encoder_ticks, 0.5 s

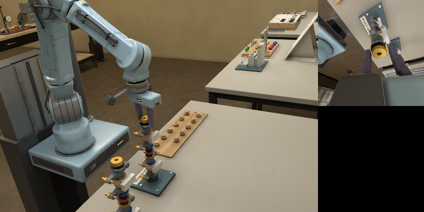R joints 39 9 38 119 -24 64 -91, 433 -34 248, 0 0 -100, 97 -25 0, 37. Torso joints 541. Base. Camera 911 -698 666, -47 77 -43, 87 49 -9
2493,2151,2477,3398,1775,2774,1018,37,541,0,0,2048

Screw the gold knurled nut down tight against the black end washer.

2572,2169,2545,3388,1745,2781,373,37,541,0,0,2048
